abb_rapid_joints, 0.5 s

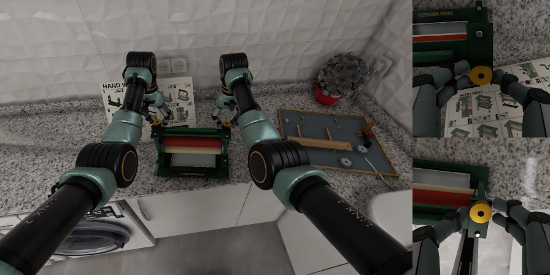R joints 60 -16 45 -9 -105 95, 661 -79 237, 0 0 -100, 12 -99 0, 30, tips 0 -24 145, 12 23 147, -12 23 147. L joints 58 -5 49 -3 -108 -95, 671 191 237, 0 0 -100, 14 99 0, 31, tips 0 24 146, 12 -24 147, -12 -23 147. Torso joints 898. Base. Head 0 49. Camera 135 1 757, 66 0 -75, 0 -100 0
T_ROB_R: MoveAbsJ [59.9,-16.4,44.6,-8.7,-105.3,94.9], vmax, fine, tool0;
T_ROB_R: g_MoveTo 30.2;
T_ROB_R: Set_thumb [0.0,-24.4,145.3];
T_ROB_R: Set_index [11.5,22.9,146.9];
T_ROB_R: Set_middle [-11.5,22.9,146.5];
T_ROB_L: MoveAbsJ [58.4,-5.0,49.4,-3.0,-107.8,-94.6], vmax, fine, tool0;
T_ROB_L: g_MoveTo 30.7;
T_ROB_L: Set_thumb [0.0,24.4,145.8];
T_ROB_L: Set_index [11.5,-24.1,146.9];
T_ROB_L: Set_middle [-11.5,-22.8,147.0];
Set_torso [897.9];
Set_base [0.0,0.0,0.0];
Set_head [0.0,48.7];

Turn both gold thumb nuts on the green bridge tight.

T_ROB_R: MoveAbsJ [59.4,-16.5,45.5,-8.9,-105.5,31.4], vmax, fine, tool0;
T_ROB_R: g_MoveTo 31.1;
T_ROB_R: Set_thumb [0.0,-24.5,145.3];
T_ROB_R: Set_index [11.5,23.9,146.8];
T_ROB_R: Set_middle [-11.5,22.7,146.5];
T_ROB_L: MoveAbsJ [58.1,-5.1,50.0,-3.1,-108.1,-31.7], vmax, fine, tool0;
T_ROB_L: g_MoveTo 31.2;
T_ROB_L: Set_thumb [0.0,23.8,145.7];
T_ROB_L: Set_index [11.5,-24.2,146.9];
T_ROB_L: Set_middle [-11.5,-23.5,146.9];
Set_base [0.1,-0.1,0.0];
Set_head [-0.1,48.7];
